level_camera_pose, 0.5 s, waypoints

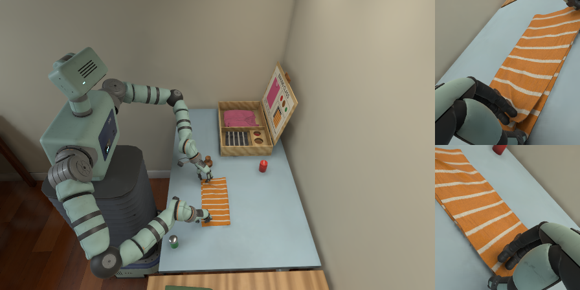R -52 1021 565, -3 99 10, 96 0 27, 19, tips 13 23 104, 18 55 105, 3 55 105. L -51 1023 796, -3 99 -10, -93 0 37, 19, tips 12 -24 105, 17 -55 105, 3 -55 105. Base. Camera 1042, 1 70 72, 100 -2 0
R487755391497599510596500527019t500500500i500500500m500500500 L487756449497599490407500537019t500500500i500500500m500500500 B500500500

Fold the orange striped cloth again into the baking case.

R483755390497599510596500528020i500501500 L484755450496599491408500539020t500501500
